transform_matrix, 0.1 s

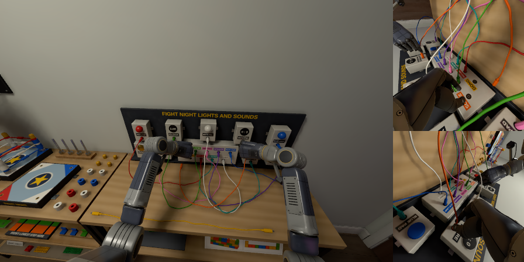R 676 -188 192, 94 -8 -32, 0 97 -26, 0, tips 16 41 124, 16 58 125, 7 45 65, -10 42 57, -22 41 52. L 679 116 139, 80 15 -57, 0 97 26, 8, tips 15 -31 124, 15 -63 126, 6 -44 74, -10 -40 66, -21 -39 60. Base. Camera 124 7 626, 84 7 -54, 8 -100 0
right matrix: -0.333 -0.001 0.943 0.676 -0.242 0.967 -0.085 -0.188 -0.911 -0.257 -0.322 0.192; gripper: 0.000; thumb: 0.016 0.041 0.124; index: 0.016 0.058 0.125; middle: 0.007 0.045 0.065; ring: -0.010 0.042 0.057; little: -0.022 0.041 0.052
left matrix: -0.595 0.001 0.804 0.679 0.210 0.965 0.155 0.116 -0.776 0.261 -0.574 0.139; gripper: 0.008; thumb: 0.015 -0.031 0.124; index: 0.015 -0.063 0.126; middle: 0.006 -0.044 0.074; ring: -0.010 -0.040 0.066; little: -0.021 -0.039 0.060
base: 0.000 0.000 0.000

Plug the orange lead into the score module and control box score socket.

right matrix: -0.332 -0.001 0.943 0.676 -0.242 0.966 -0.085 -0.188 -0.911 -0.257 -0.322 0.192; thumb: 0.016 0.048 0.122; index: 0.017 0.052 0.123; ring: -0.011 0.043 0.057; little: -0.021 0.041 0.053
left matrix: -0.594 0.001 0.804 0.678 0.211 0.965 0.155 0.116 -0.776 0.261 -0.574 0.140; index: 0.015 -0.064 0.126; little: -0.021 -0.039 0.059
base: 0.000 0.000 -0.001
